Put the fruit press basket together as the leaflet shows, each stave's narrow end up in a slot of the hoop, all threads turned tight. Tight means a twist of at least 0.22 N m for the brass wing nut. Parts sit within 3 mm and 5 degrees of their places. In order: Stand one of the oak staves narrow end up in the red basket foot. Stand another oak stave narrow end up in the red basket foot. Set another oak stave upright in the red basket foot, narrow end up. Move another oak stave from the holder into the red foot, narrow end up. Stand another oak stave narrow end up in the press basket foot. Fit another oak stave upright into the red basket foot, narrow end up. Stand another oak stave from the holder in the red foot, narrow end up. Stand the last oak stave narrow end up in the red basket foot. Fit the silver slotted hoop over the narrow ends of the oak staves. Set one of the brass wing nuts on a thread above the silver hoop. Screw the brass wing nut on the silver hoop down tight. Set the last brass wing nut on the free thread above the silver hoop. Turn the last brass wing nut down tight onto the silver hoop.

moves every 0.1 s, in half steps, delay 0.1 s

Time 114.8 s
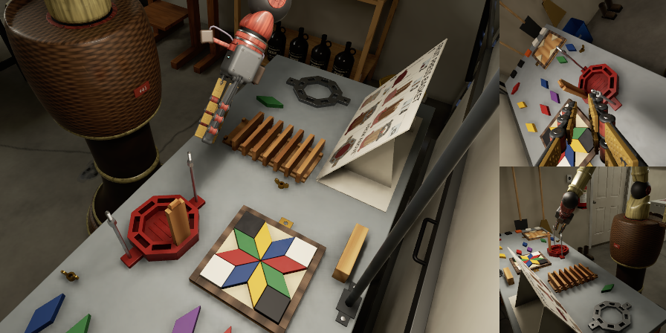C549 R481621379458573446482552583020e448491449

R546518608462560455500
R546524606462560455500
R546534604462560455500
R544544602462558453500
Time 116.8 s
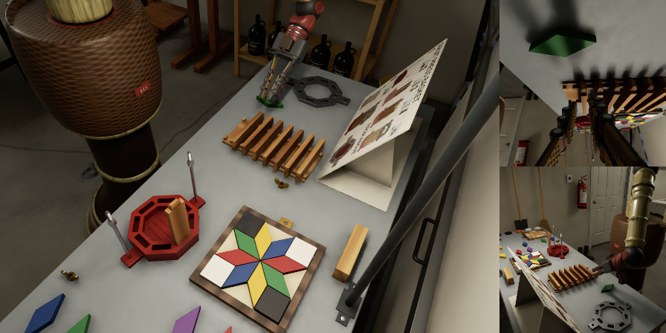C549 R516657457459565436584500446020e476532493

hold
R496496498
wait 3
R496500496
R494504492
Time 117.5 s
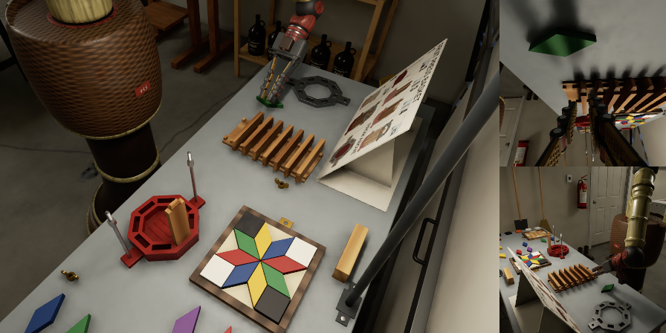C549 R515657457459565437584500446020e475531493

R492512488
R489518484
R487522480
R487522480
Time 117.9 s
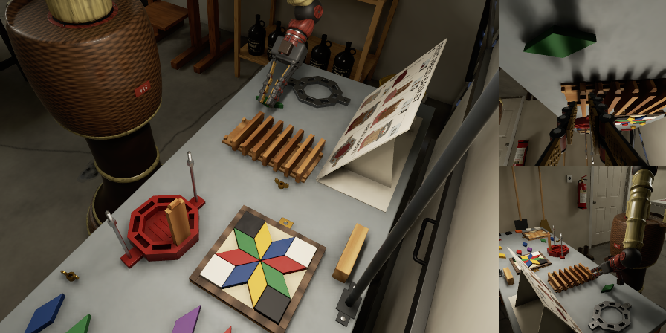C549 R514661454459565437584500446020e476534491

R487522483
R487522485498500500500
R488520488
R490516488500500500500
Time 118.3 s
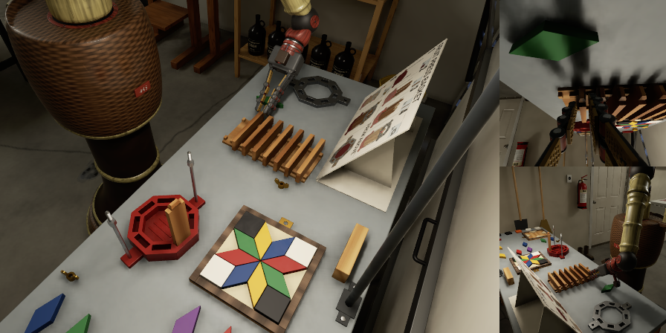C549 R512666451458565436584500445020e477538489

R494510492
R494506494
hold
hold
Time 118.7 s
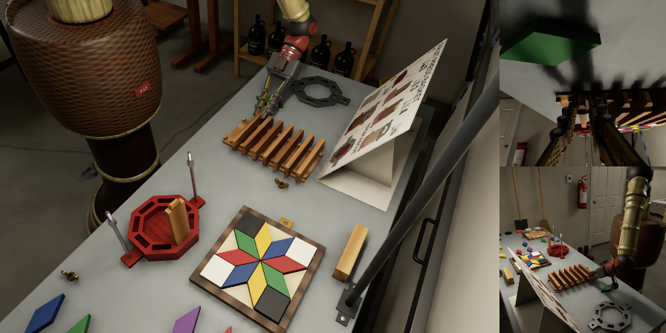C549 R511669449458565436584500445020e477539489

R496496500500500500481
hold
hold
hold
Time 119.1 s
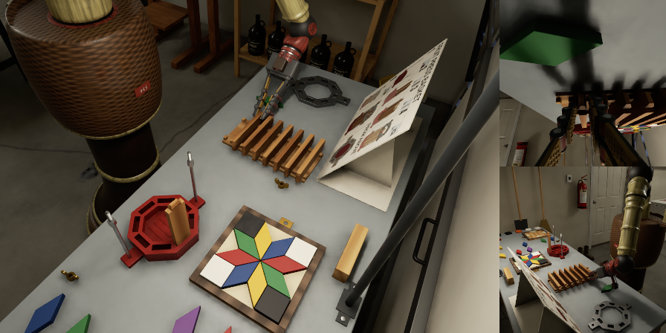C549 R511669449458565436584501445019e477539489

hold
hold
hold
hold
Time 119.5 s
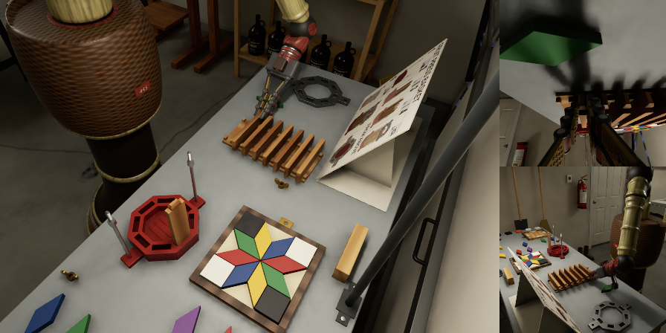C549 R511669449458565436584501445012e477539489

hold
hold
R498488500
R498476498
R498456498500498500500
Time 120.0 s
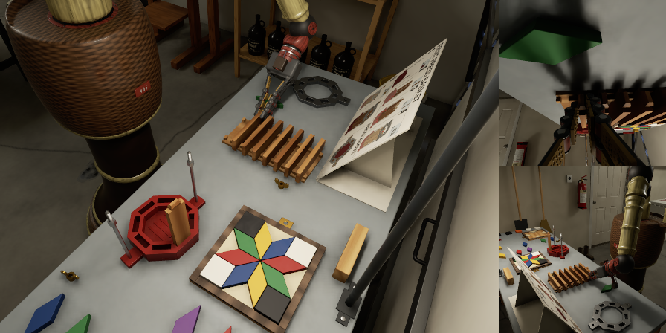C549 R511668449458565436584501446011e477539489

R494442494504494504500e486468495
R489432484510482512500
R479428467517470523500
R474428451525454535500
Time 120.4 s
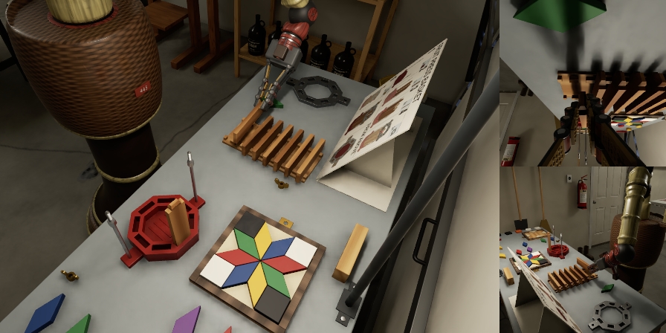C549 R509655446461566436590511457011e471525486

R468430441530442543500
R466432437532436547500
R466430437530434549500
R466428439528432549500
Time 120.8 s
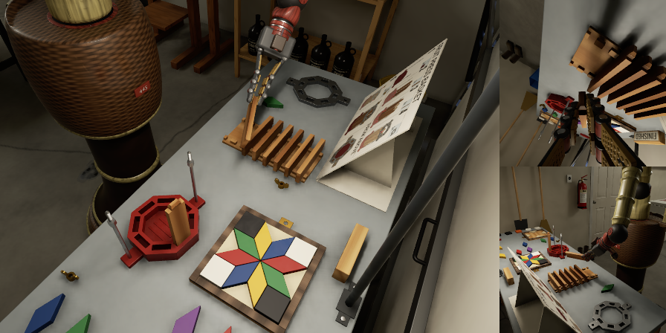C549 R503641433468569435589545505011e462508480

R466430439526432549500
R466430437524432549500
R464434435522432549500
R464442433520432549500
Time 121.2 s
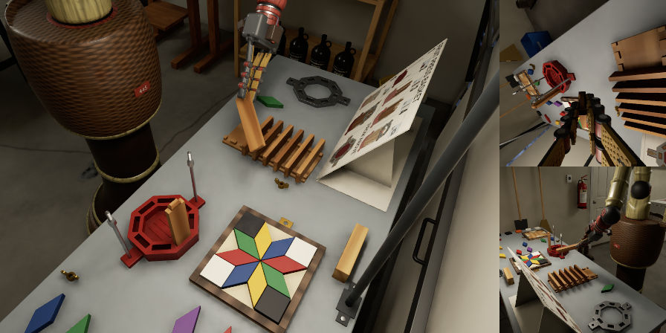C549 R497627420476572435555566552011e450493473

R463448431518430551500
R461456429516430551500
R461462427516430549500
R459472422514430549500
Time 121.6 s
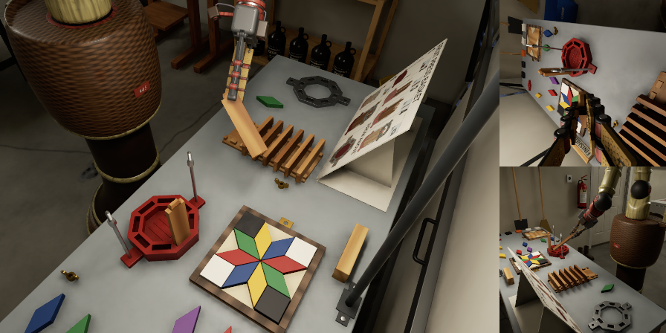C549 R490619405484573434497566575011e440483467

R459478420512428548500
R457484418510428550500
R455490416508428550500
R453496414506428548500
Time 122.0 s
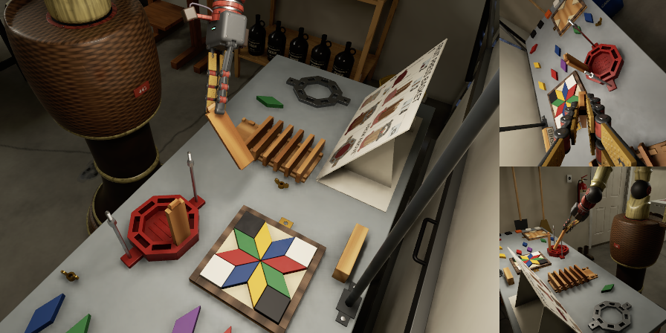C549 R483616390491575434446552566011e434479462

R453500414504428548500
R455500414502428548500
R455500416502428546500
R459504424500436542500
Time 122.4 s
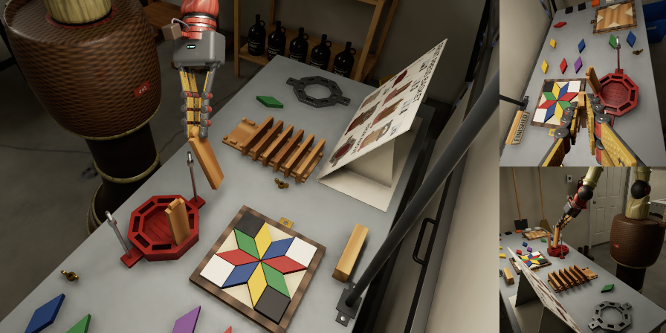C549 R473616370501576435404520522011e426476451

R464510439499446534500
R478520457497464524500
R487528476497478514500
R496534492498490508500
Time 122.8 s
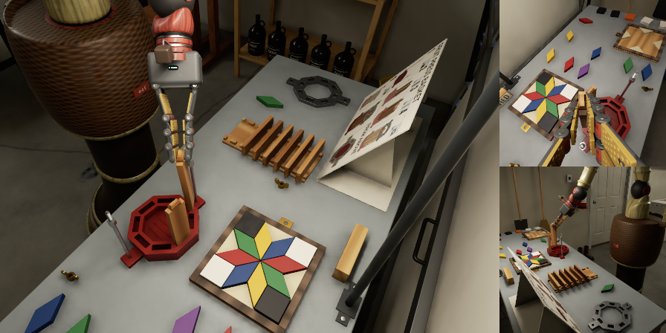C549 R468621360505576435400501493011e425479444

R498530500
R500520502
R498512502
hold
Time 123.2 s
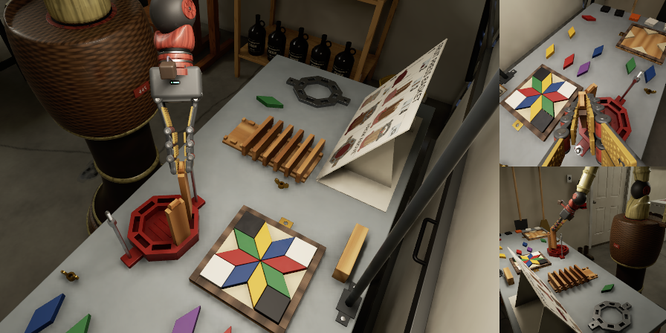C549 R468626360505576435400500492011e427482442

hold
hold
hold
R498498502
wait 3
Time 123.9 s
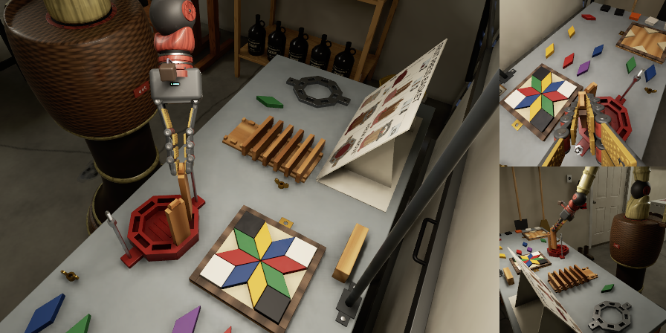C549 R468627360505576435400500492011e427483441

R500500502
R500504500500500498500
R500512498
R498516496
R498520498
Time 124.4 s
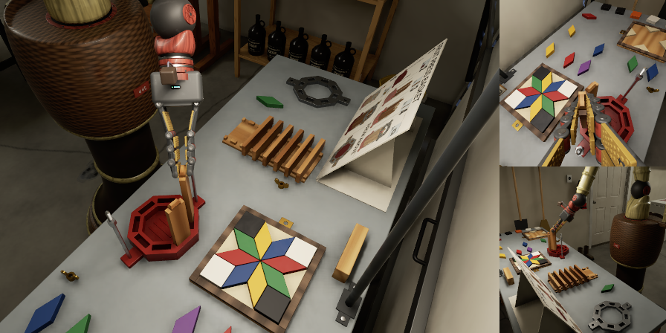C549 R468629360506576435400500492011e427484441

R500522498
R498524500
R498524502
R498522502
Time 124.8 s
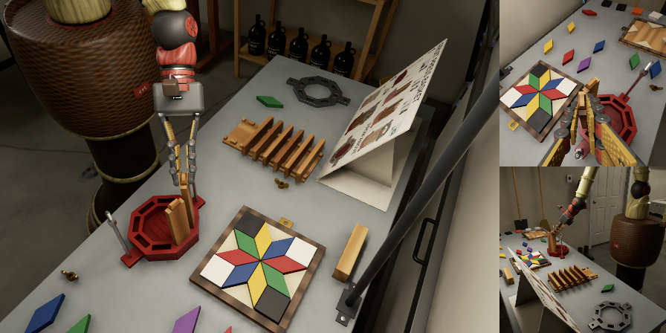C549 R468635359505576435400500492011e429489438

R500520502
R500514500
R500506500
R498502502502500498500
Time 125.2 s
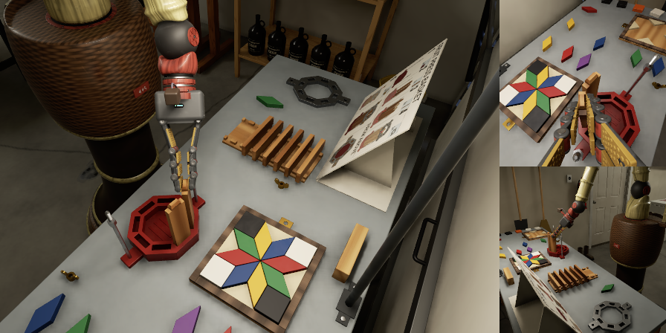C549 R468638359505576435400500492011e431492437

hold
hold
hold
R500498502500500500510
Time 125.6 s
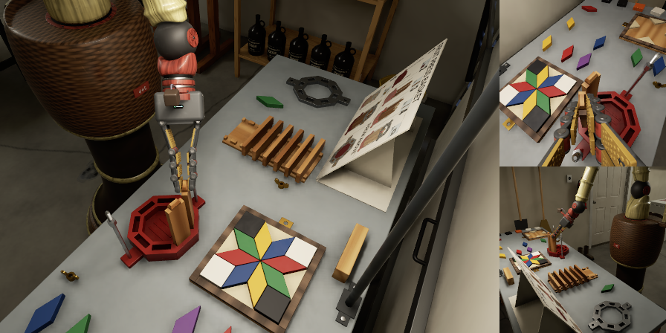C549 R468639359506576435400500492011e431492437

R500498502500500500508
hold
hold
hold
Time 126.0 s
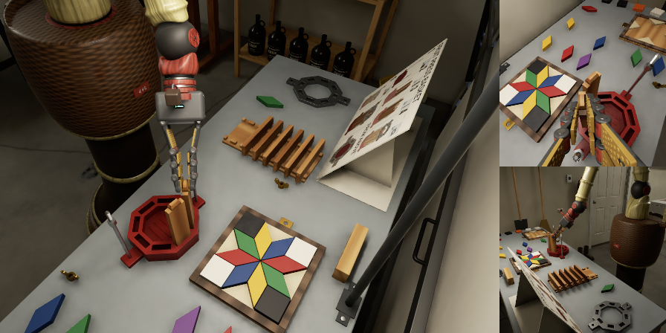C549 R468639359505576435400500492012e431492437

hold
hold
R496488502
R498476502
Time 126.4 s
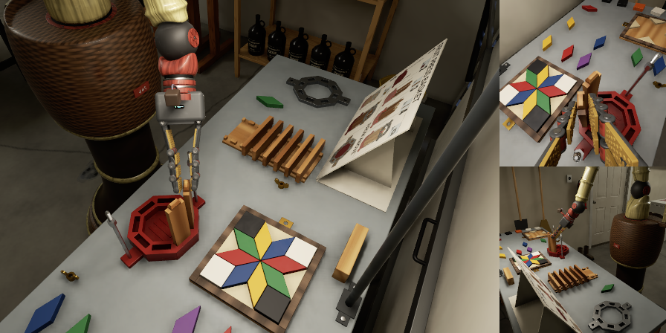C549 R468639359505576435400500492020e431492437

R498458502
R500444502500502498500
R505434514500510492500
R517432531501524484500
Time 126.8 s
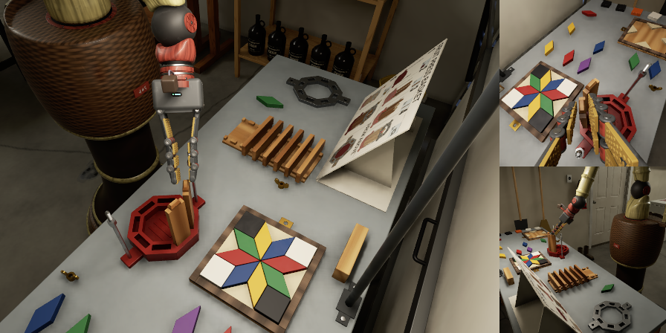C549 R469628360506576435400503495020e427484441

R534434557499544474500
R547436580497560462500
R555436596496570454500
R556436600496576452500
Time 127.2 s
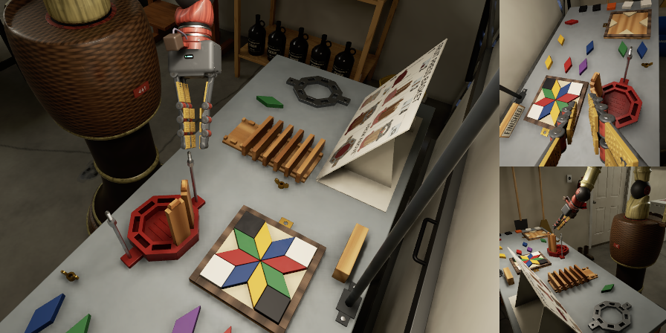C549 R477615375499574433409527531020e428477454

R556438600494576450500
R559442596490576448500
R555454594488574448500
R553468592488574450500
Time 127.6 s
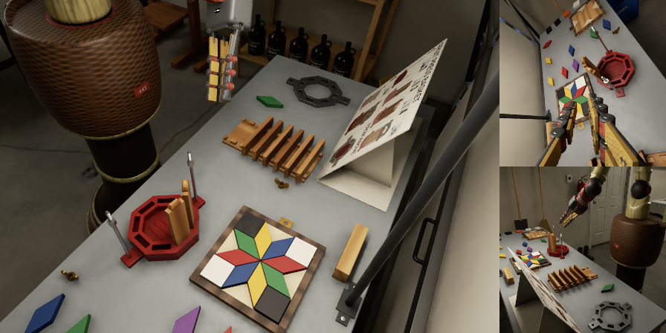C549 R488604392491572431446554564020e430474463

R551488588486574449500
R549504586482574447500
R547524582480572447500
R543540578478572447500
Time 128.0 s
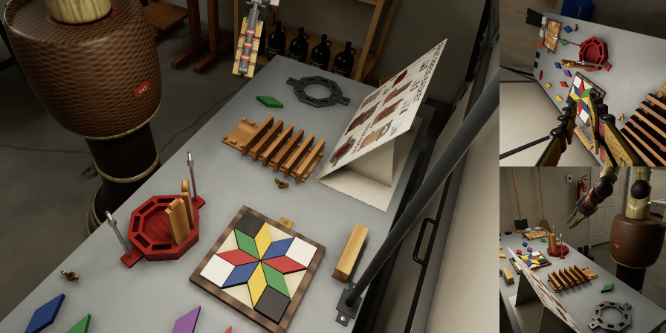C549 R500604413480569430514572568020e441481473

R541560574476570447500
R539576571472568447500
R537590569470568447500
R536598567470566447500
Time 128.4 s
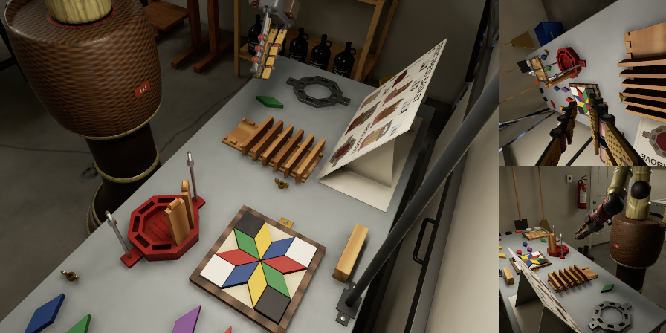C549 R508616426471565430562569539020e453492477

R536602565468564447500
R536602563466564445500
R536602565464562445500
R534598563462560449500
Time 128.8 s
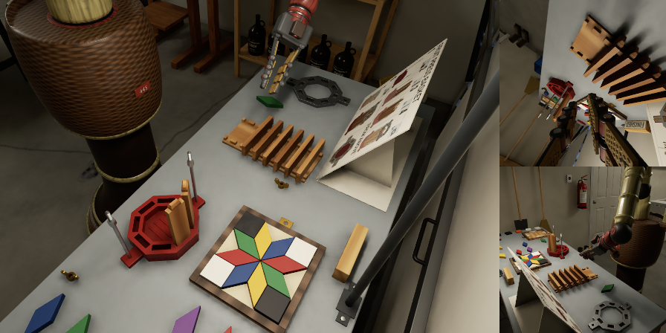C549 R517640442461560430591537482020e472520486

R530588555466552455500
R524572545471542461500
R517548531481528471500
R507528518489518482500
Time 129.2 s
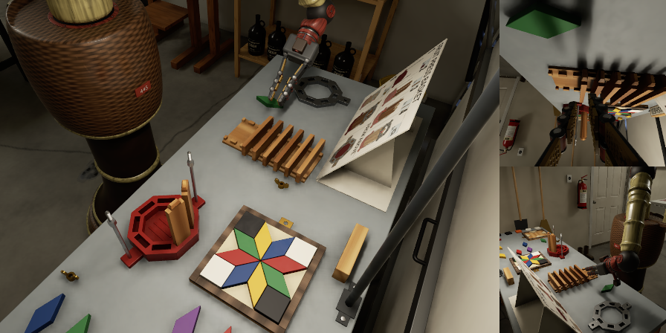C549 R523656452455557431586505449020e480539492

R502512506494508492500
hold
R498498500
hold
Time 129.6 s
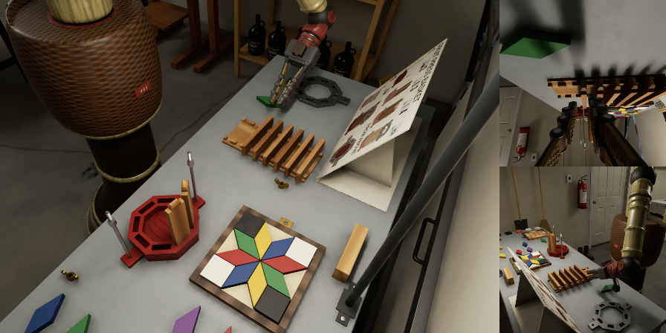C549 R523658453455556431584501445020e481542492

hold
R496500496500500498500
R494504492
R490510488
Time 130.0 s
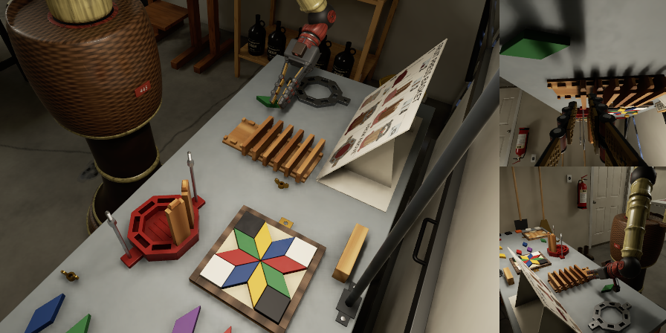C549 R523658452455557431584500445020e481542492

R487516483
R485520479
R487522480
R487522483
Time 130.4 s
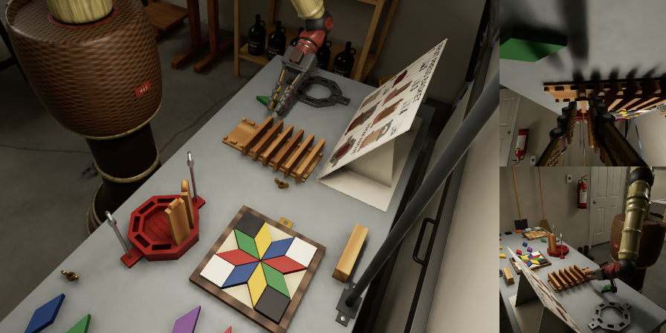C549 R521663449455557431584500445020e481545490

R487522485
R488520488
R490516488
R492510492
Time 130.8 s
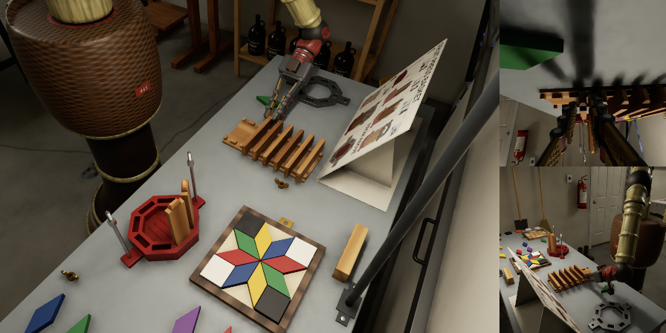C549 R519668446455557431584500445020e482548489

R494504494
R496500498
hold
R498498500500500500481
hold
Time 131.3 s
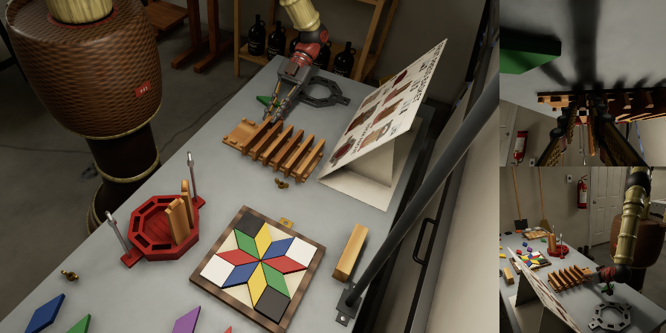C549 R519669445455557431584500445020e482548488

hold
hold
hold
hold
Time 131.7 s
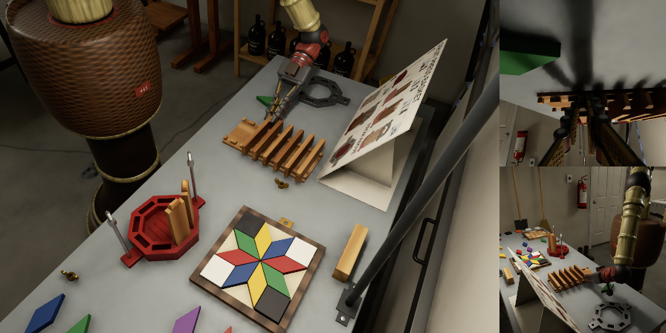C549 R519669445455557431584500445012e482549488

hold
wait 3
R496494498
hold
hold
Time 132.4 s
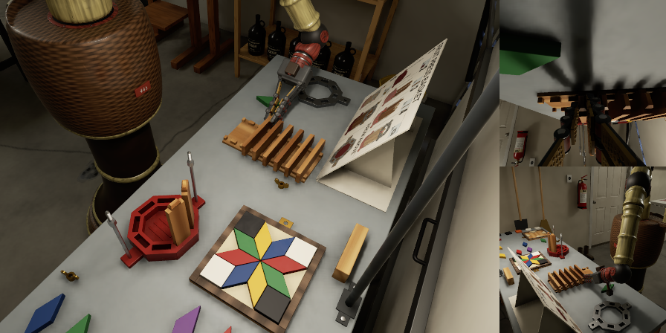C549 R519669445455557431584500445011e482548488

hold
R496488500
R496474500
R496452498502500498500
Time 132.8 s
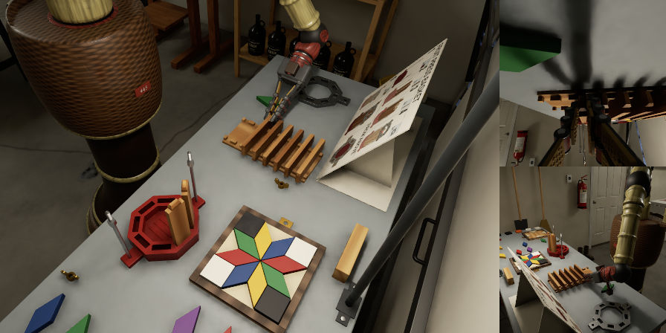C549 R518667445455557431584500446011e481546488

R494434494504502498500
R485416481510508496500
R475406471518516495500
R470394457528522491500
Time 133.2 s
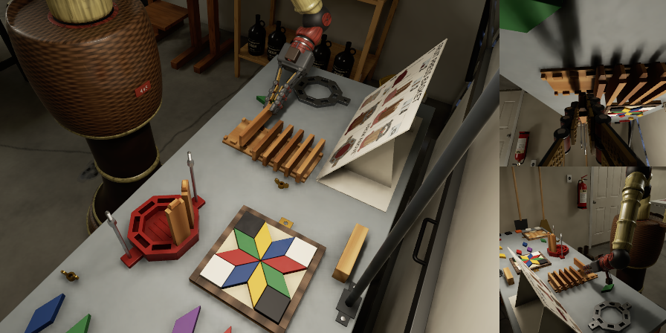C549 R516652442454563438581502442011e476530483

R464390449534526491500
R460386446536526489500
R458386446536526489500
R460384448534524487500
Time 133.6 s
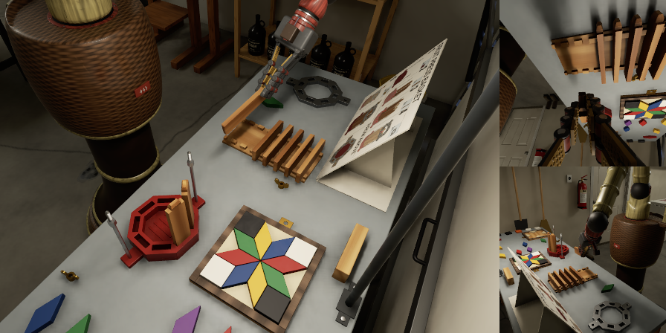C549 R509630431451580464571512430011e463506469

R462386447531524483500
R464386447527522475500
R462386445525520469500
R460386444521518467500
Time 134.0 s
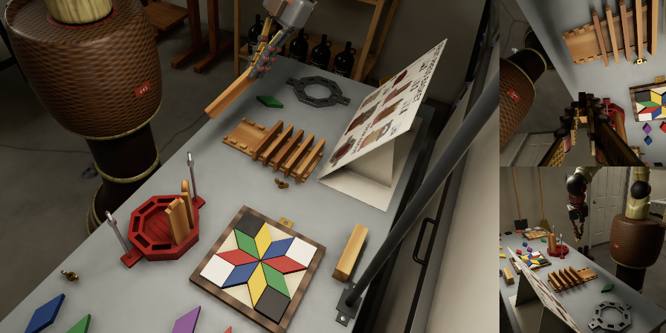C549 R503610422460591486563516424011e449492461

R458392442521518469500
R456408436519520469500
R453428426519522469500
R445448418517524471500
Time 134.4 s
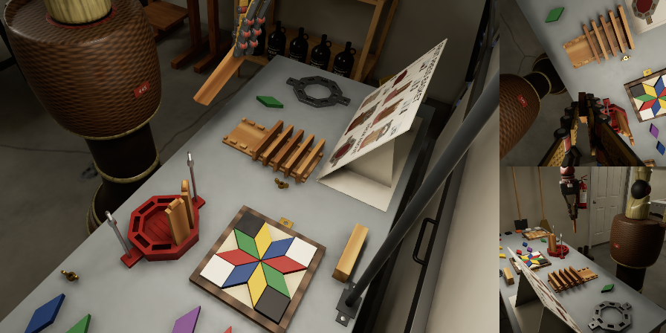C549 R493588407486599507554514417011e424476456

R439462410515524471500
R434478402513526472500
R430490397511526472500
R430496393511528472500
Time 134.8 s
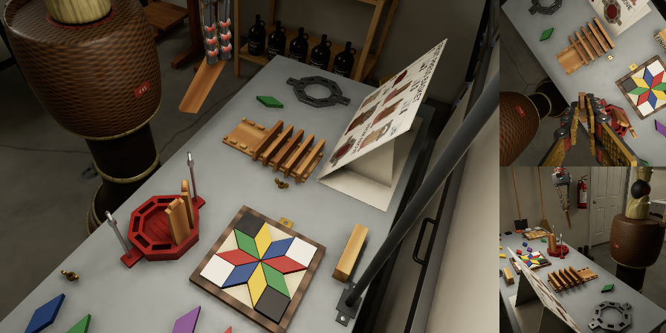C549 R481583387509598519540514410011e413474449

R428498395509526472500
R428500395503524472500
R428500395497524472500
R430498395493524474500
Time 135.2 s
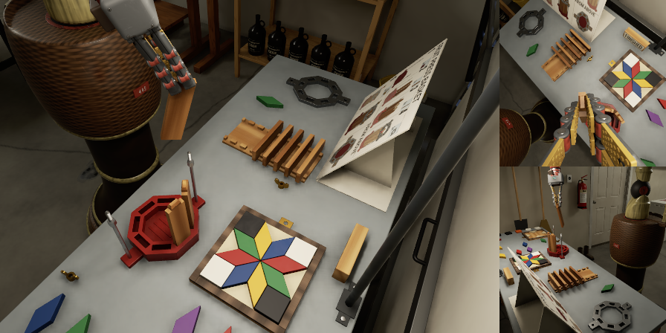C549 R466584364533592520526511404011e404476439

R430498397491524474500
R437506406491522474500
R445516416493520476500
R458540438495514484500
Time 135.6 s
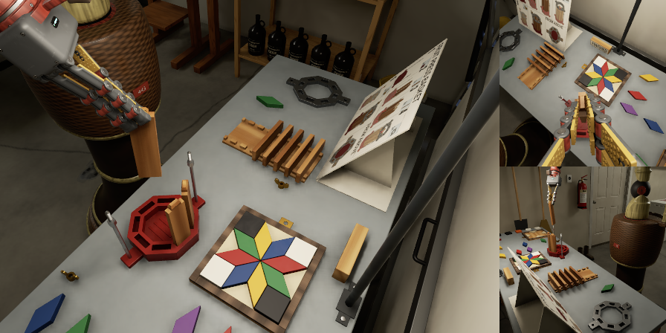C549 R453586344552585509512503401011e397480430

R473562461496510490500
R491586484
R500596500
R504602506498500500500
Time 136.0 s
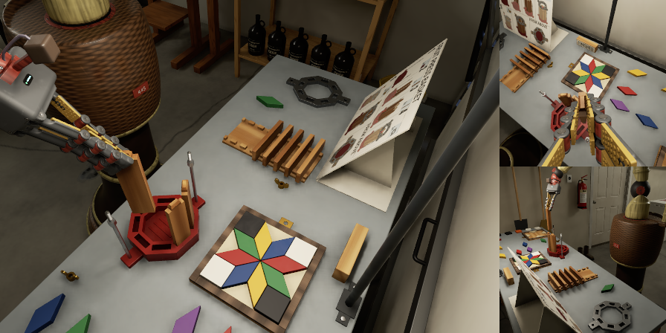C549 R449602337557582506508502400011e395488421

R502600506
R500592506
R500578504
R500556506
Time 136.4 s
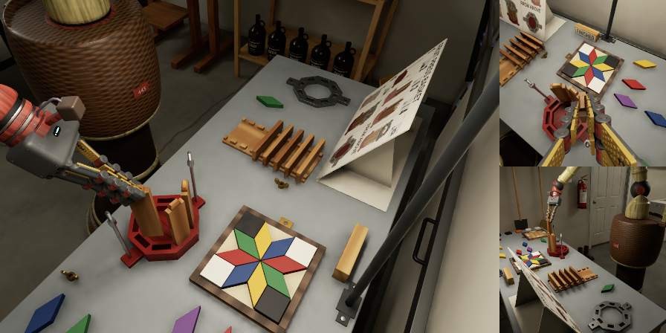C549 R449622338557582506508501400011e396497414

R500532504
R500510504
R500500504
hold
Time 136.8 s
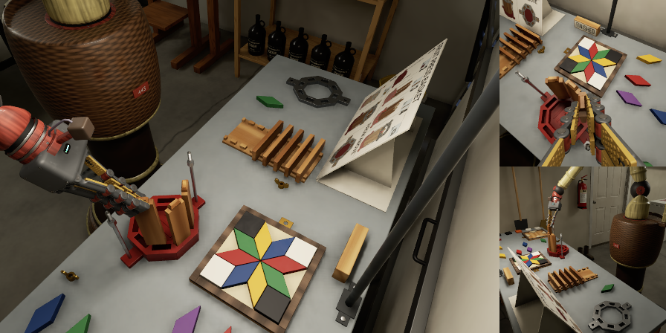C549 R449627338557582505508501400011e397500412

hold
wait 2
R500496506
R502496506
R502496506
